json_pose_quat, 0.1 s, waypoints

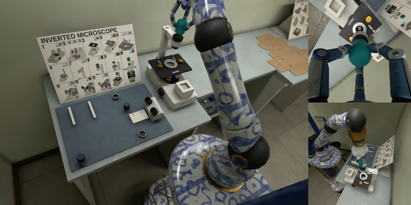R 595 -76 360, 2 1 -100, 97 22 2, 37, tips 0 -26 146, 24 13 146, -23 13 145. Base. Camera 11 409 754, 50 -37 -78, -44 -89 14
{"arm": {"position": [0.595, -0.076, 0.360], "rotation": [0.006, 0.623, 0.782, 0.011], "gripper": 0.037, "thumb": [0.000, -0.026, 0.146], "index": [0.024, 0.013, 0.146], "middle": [-0.023, 0.013, 0.145]}, "base": [0.000, 0.000, 0.000]}

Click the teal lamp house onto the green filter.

{"arm": {"position": [0.597, -0.078, 0.356], "rotation": [0.009, 0.624, 0.782, 0.012], "gripper": 0.022, "thumb": [0.000, -0.008, 0.137], "index": [0.000, 0.000, 0.133], "middle": [-0.001, 0.000, 0.133]}}
